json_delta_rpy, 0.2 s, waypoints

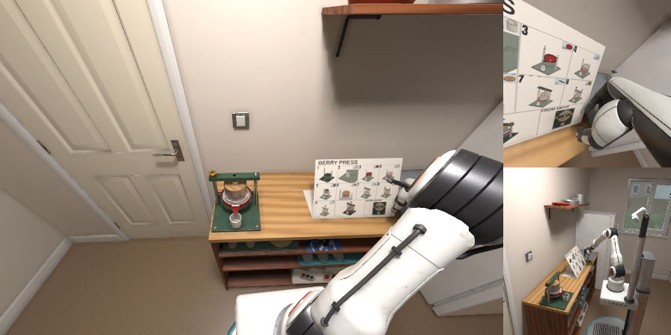R 455 -551 133, 7 -5 -100, 68 -72 8, 25, tips 21 35 177, 22 99 179, 9 62 105, -14 57 93, -30 55 85. Base. Camera 25 147 775, 75 -7 -65, -9 -100 0

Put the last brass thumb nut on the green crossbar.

{"arm": {"position": {"x": -16.6, "y": -91.1, "z": -36.6}, "rotation": {"roll": -1.5, "pitch": -0.4, "yaw": -3.1}, "thumb": {"thumb_x": -0.1, "thumb_y": 0.1, "thumb_z": 0.0}, "index": {"index_x": -0.1, "index_y": -0.1, "index_z": -0.2}, "middle": {"middle_x": -0.1, "middle_y": 0.2, "middle_z": 0.3}, "ring": {"ring_x": -0.1, "ring_y": 0.0, "ring_z": 0.2}, "little": {"little_x": 0.4, "little_y": 0.0, "little_z": 0.0}}, "base": {"forward": -0.1, "left": 0.1, "turn_left": 0.0}}
